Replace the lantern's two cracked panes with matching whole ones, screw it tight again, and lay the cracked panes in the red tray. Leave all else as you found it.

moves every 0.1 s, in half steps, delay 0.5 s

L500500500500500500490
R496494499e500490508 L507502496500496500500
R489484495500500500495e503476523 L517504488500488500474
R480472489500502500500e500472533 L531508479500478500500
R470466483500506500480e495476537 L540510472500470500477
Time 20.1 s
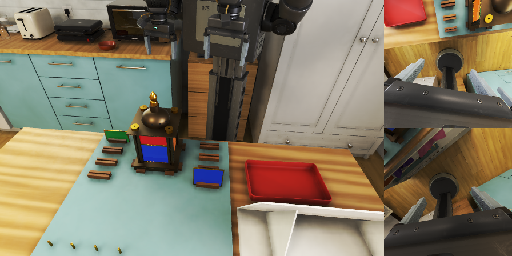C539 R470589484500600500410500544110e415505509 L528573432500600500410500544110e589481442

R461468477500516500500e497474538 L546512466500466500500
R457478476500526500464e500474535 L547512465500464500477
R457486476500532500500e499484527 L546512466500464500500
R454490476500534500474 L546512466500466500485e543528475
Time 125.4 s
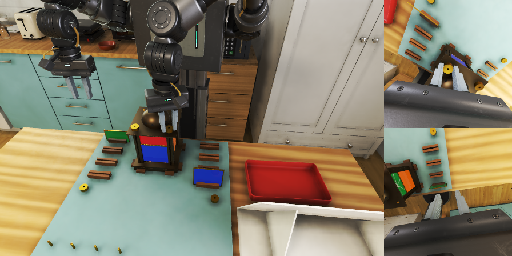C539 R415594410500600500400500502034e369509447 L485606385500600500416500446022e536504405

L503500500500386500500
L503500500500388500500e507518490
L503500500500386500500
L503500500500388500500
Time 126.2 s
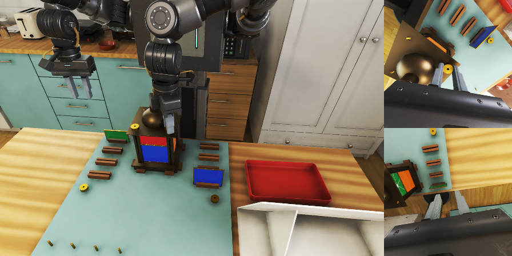C539 R415594410500600500400500502034e369509448 L485606385500600500561500420022e541513399

L503500500500388500500e499498501
L503500500500386500500
L503500500500388500500e499498501
L503500500500384500500e500498500
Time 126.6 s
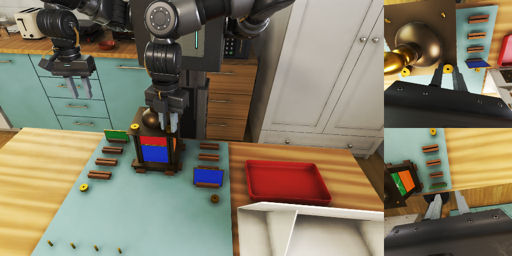C539 R415594410500600500400500502034e369509447 L485606385500600500598500480022e543517396

L503500500500386500500e497498500
L501500499500386500500e497494503
L501500499500386500500
L501500499500386500500e500500500
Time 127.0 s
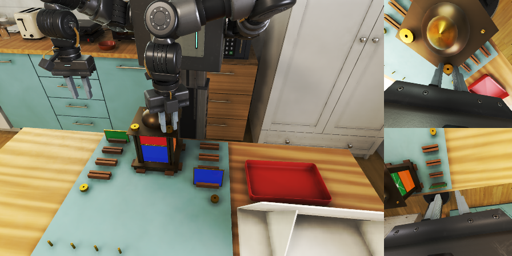C539 R415594410500600500400500502034e369509447 L485606385500600500575500566022e543518396

L503500500500386500500e500498500
L503500500500388500500
L501500499500386500500e500502500
L501500499500394500514e497494503
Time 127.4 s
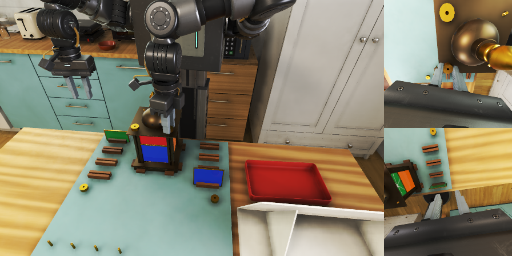C539 R415594410500600500400500502034e369509447 L485606385500600500503500600022e543518396

L501500499500430500510
hold
hold
L501500501500508500500
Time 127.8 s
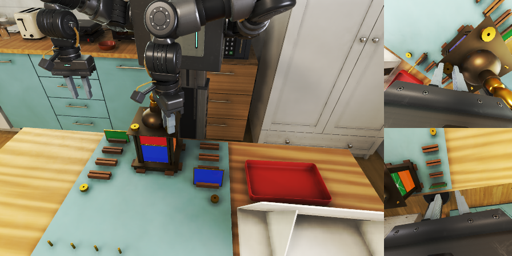C539 R415595410500600500400500502034e369509447 L485606385500600500437500577022e543518396

L500498503500542500500
L499498501500582500500e495484509
L499500501500602500500
L500500500500606500500
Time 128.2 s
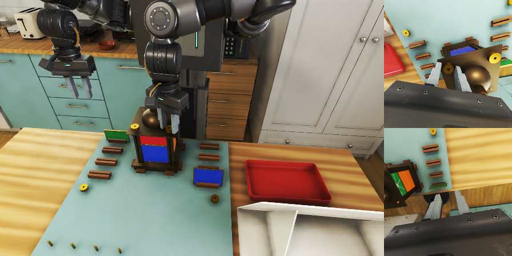C539 R415594410500600500400500502034e369509447 L485606384500600500416500554032e543518396

L500500500500604500500e495478511
L500500500500604500500
L500498500500606500500
L500500503500606500500e493478513
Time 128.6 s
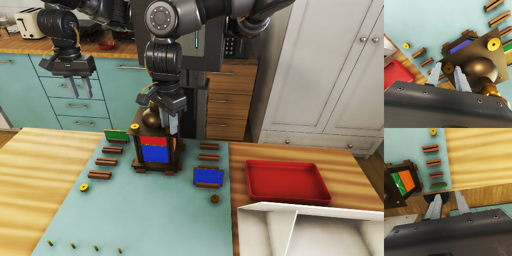C539 R415594410500600500400500502034e369509447 L485606384500600500451500587032e542516397

L500500500500604500500
L500500500500604500500
L500498500500604500500e492480514
L501498501500606500500
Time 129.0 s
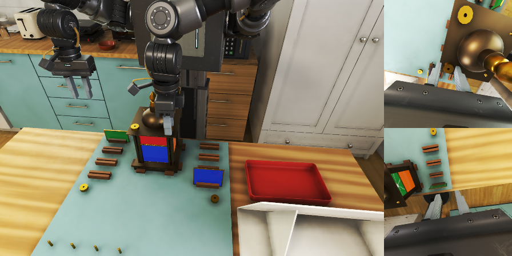C539 R415594410500600500400500502034e369509447 L485606384500600500525500597032e541512399

L500500500500604500500
L500500500500606500500
L500500500501606501500e499492504
L500500500501604501500
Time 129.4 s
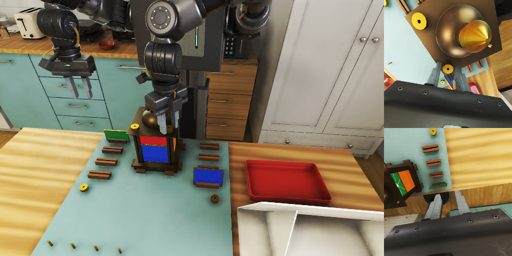C539 R415595410500600500400500502034e369509447 L485606384500600500585500553032e539507402

L501500499499604501500e503500500
L500500500499604501500
L501500501500604500500e501500499
L501498501500604500500
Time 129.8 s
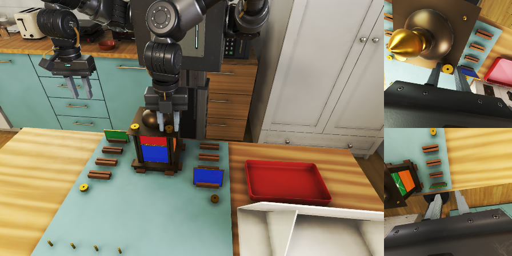C539 R415594410500600500400500502034e369509447 L485606385500600501595500470032e537505404

L500500500500604500500e499498501
L500500500500598500500e503506497
L499500501500562500500
hold
